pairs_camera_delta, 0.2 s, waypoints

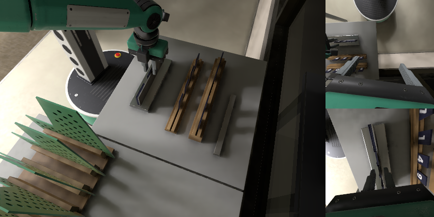R -41 -133 666, 2 48 88, 93 32 -20, 23. L 76 -462 573, 3 49 87, 56 -73 39, 110. Camera 593, -3 -49 -87

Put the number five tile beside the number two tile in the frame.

R: position x=+0 y=+0 z=+1 grip=+6 | L: position x=+0 y=+0 z=+0 rotation rx=+0.0 ry=+0.0 rz=+0.0
